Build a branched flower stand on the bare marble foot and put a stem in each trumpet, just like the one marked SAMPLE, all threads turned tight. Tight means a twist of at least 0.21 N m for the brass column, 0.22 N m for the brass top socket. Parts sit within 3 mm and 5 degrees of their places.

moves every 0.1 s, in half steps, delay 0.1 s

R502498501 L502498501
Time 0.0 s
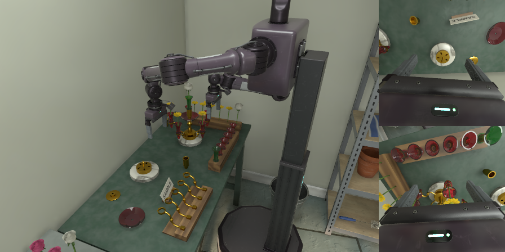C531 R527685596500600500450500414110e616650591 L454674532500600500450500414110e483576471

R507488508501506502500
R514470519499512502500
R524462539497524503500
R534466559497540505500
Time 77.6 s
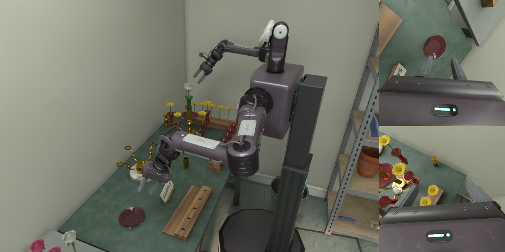C531 R496671692436575483475501597110e603619667 L451700453449585484419447474042e546628417

B506466563
B505470556
B504475545
B503482533
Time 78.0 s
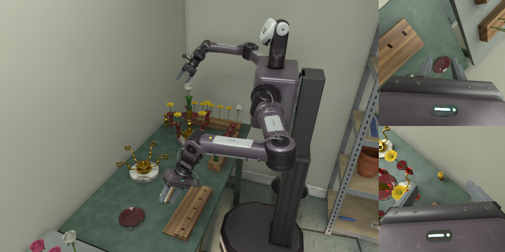C531 R472671684440575471457501590110e584619678 L473700441453585475426447460042e571628422

B501490520
hold
hold
hold
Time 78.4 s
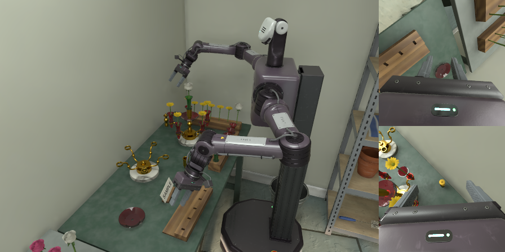C531 R466671681442575468452501588110e579619680 L479700439455585472428447456042e576628424

hold
hold
R502500502
hold
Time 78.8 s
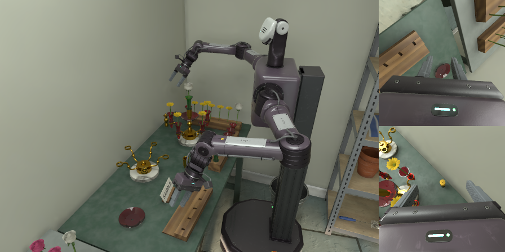C531 R466671681442575468453501588110e580619680 L478701438455585472428447456042e576628424

hold
R502520498500500500460
R500544496500500500460
R496568496500498500460
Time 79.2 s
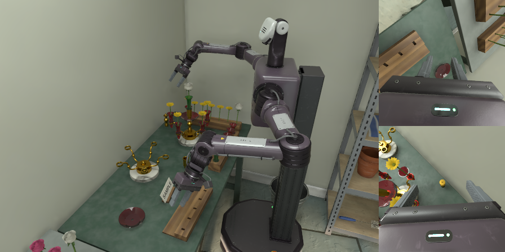C531 R466674681442575468452501588109e579621680 L479700438455585472428447456042e576628424

R494582496500498502460
R496590494500500502461
R496592494
R496594494500498500500
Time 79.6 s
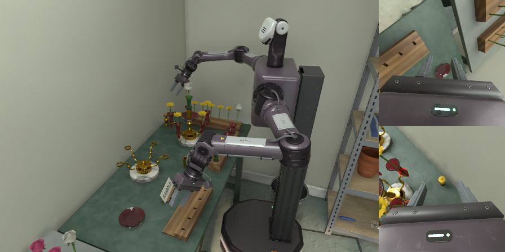C531 R464693679442574467452500588060e577628679 L478700438455585472428447456042e576628424

R496592494
R494586494
R494576494502500502500
R490558492
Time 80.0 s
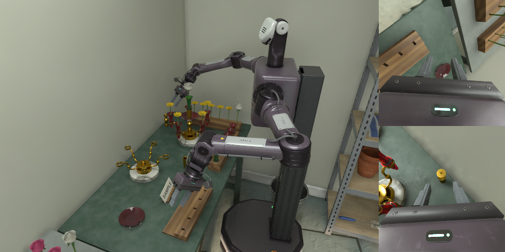C531 R463713678442574467451501587050e571636676 L478701438455585472428447456042e576628424

R488540490500500500500
R486530488
R488524490
R492512494
